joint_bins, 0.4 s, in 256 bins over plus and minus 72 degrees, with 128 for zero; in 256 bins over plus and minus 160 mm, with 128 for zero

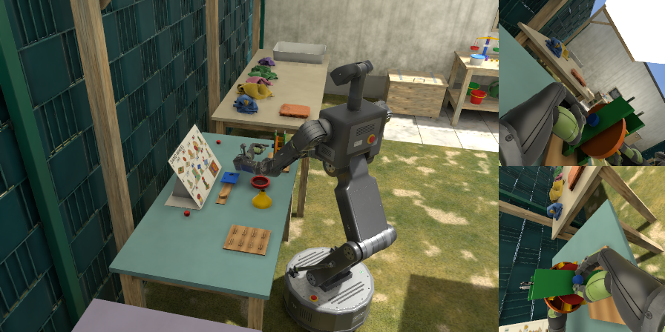R joints 31 28 -84 109 141 66 22, 459 8 114, 68 73 0, 63 -59 -50, 14, tips 15 32 124, 24 62 125, 6 60 126, -10 41 60, -22 41 54. L joints 33 16 -18 41 -56 73 157, 538 99 111, -29 -96 4, -96 29 -6, 0, tips 21 -44 80, 17 -48 125, 6 -44 75, -10 -40 67, -22 -38 60. Torso joints 464. Base. Camera -1195 1392 1282, 71 -48 -52, -55 -84 2

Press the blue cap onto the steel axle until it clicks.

128 128 128 128 128 128 128 1 129 129 127 128 128 128 128 128 128 128 129 127 128 128 128 128 128 128 128 128 128 128 0 128 128 128 128 128 128 128 128 128 128 128 128 128 128 128 128 128 128 128
